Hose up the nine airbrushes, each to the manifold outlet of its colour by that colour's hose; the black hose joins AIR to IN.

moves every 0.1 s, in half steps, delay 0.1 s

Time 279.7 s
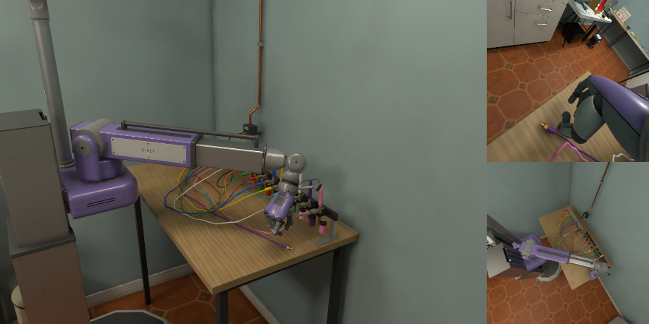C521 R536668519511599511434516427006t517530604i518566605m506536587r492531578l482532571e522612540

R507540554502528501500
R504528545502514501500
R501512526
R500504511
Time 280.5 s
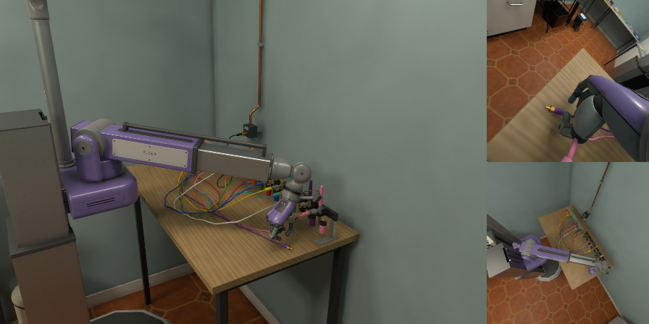C521 R538677528513599510420516442006t517530604i518566605m506536587r492531578l482532571e527620546

R501498496498482499500
R502498494500472500500
R503498493499466502500t501500500
R503498493497470501500
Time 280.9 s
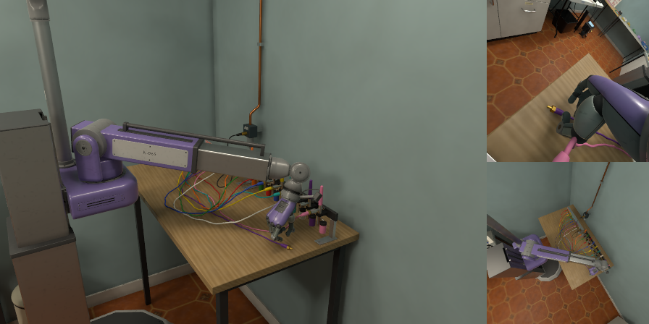C521 R538677527511599512429516432006t517530604i518566605m506536587r492531578l482532571e525620546

R501498496498478499500
R501500498498488499500
R498500499t499500500
hold
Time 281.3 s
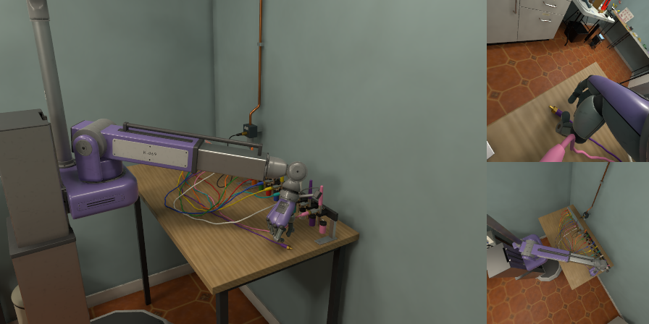C521 R538677527509599512439515422006t518530604i518566605m506536587r492531578l482532571e523620547

R498498499500500500500
Rt499499500
hold
R499506504
R498520506501498498500
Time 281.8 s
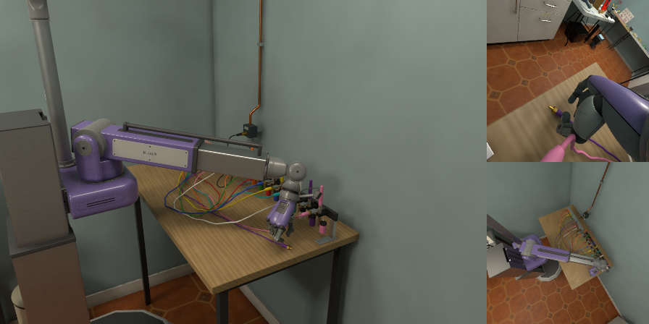C521 R538677526509599512439515422006t517530604i518566605m506536587r492531578l482532571e523620547

R497532507
R500534506
R502528505
R501522503
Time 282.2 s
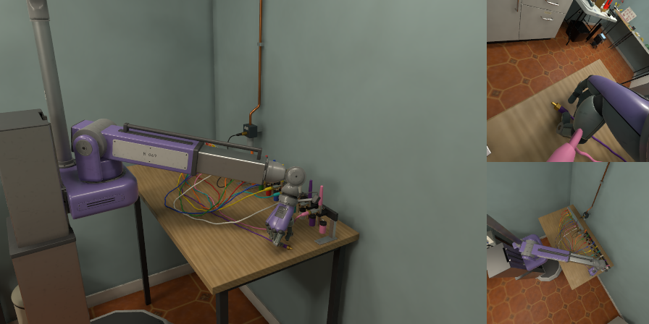C521 R538683528510599513440516422006t517529604i518566605m506536587r492531578l482532571e522625548

R499516502t501500500
R500508500
R500504500t501501499
hold
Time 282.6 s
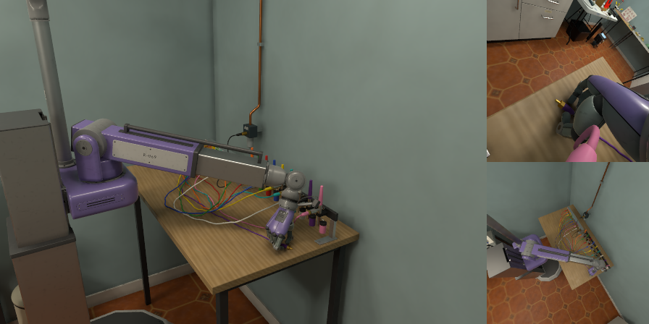C521 R538686528510599512440516422006t518530604i518565604m506536587r492531578l482532571e523628548

hold
R502504501t500503500i500498500
R503506499t499504501i500496500
R504506500
R503506499t500503501i500497501
